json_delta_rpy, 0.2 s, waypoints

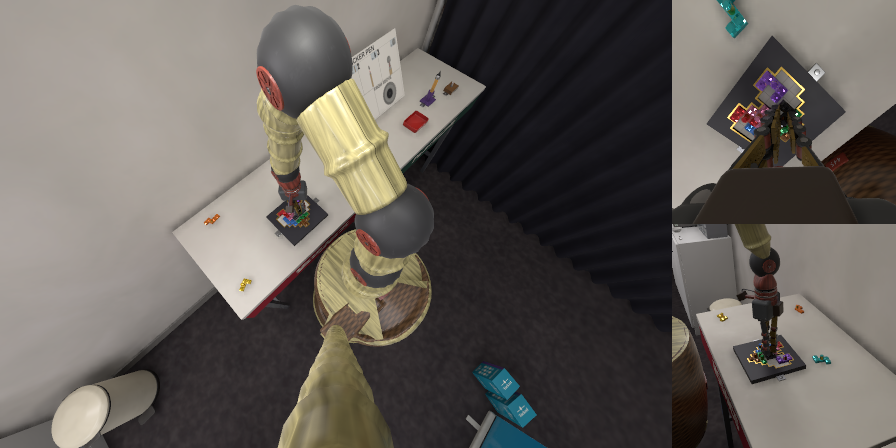R 406 -13 57, 0 -1 -100, -68 -73 1, 11. Camera 17 153 892, 27 -25 -93, -69 -73 0

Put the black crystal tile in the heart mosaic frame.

{"arm": {"position": {"x": 0.3, "y": 0.0, "z": -2.4}, "rotation": {"roll": 0.0, "pitch": -0.1, "yaw": 0.1}, "grip": 0.00}}
